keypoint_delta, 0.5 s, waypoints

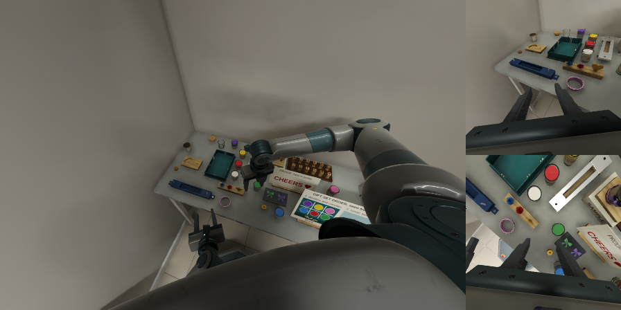R 99 683 338, 0 100 0, 95 0 31, 69. L -131 738 220, -23 58 78, 96 0 29, 60. Base. Camera 816, 0 79 61, 100 0 0

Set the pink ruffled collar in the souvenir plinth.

R500500500499500500499500500 L499500500 B554455646
